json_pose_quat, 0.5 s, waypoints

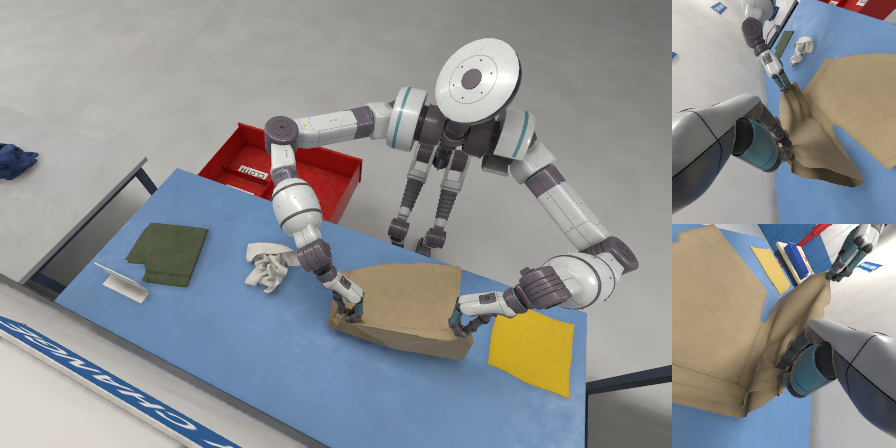R 818 -171 937, 40 5 -91, 0 100 5, 0, tips 22 52 151, 31 71 154, 6 70 154. L 785 174 1069, 39 5 -92, -13 99 0, 0, tips 23 -53 151, 31 -70 155, 6 -62 151. Base. Camera 1141 -66 2011, -50 -21 -84, -36 93 -2
{"right": {"position": [0.818, -0.171, 0.937], "rotation": [0.205, 0.007, 0.978, 0.026], "gripper": 0.000, "thumb": [0.022, 0.052, 0.151], "index": [0.031, 0.071, 0.154], "middle": [0.006, 0.070, 0.154]}, "left": {"position": [0.785, 0.174, 1.069], "rotation": [0.203, -0.064, 0.977, 0.014], "gripper": 0.000, "thumb": [0.023, -0.053, 0.151], "index": [0.031, -0.070, 0.155], "middle": [0.006, -0.062, 0.151]}, "base": [0.000, 0.000, 0.000]}

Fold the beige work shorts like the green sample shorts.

{"right": {"position": [0.818, -0.172, 0.936], "thumb": [0.025, 0.071, 0.143], "index": [0.029, 0.056, 0.148], "middle": [0.006, 0.063, 0.150]}, "left": {"position": [0.785, 0.173, 1.069], "rotation": [0.203, -0.064, 0.977, 0.015], "thumb": [0.025, -0.073, 0.142], "index": [0.029, -0.051, 0.147], "middle": [0.006, -0.062, 0.150]}, "base": [-0.119, -0.016, 0.000]}
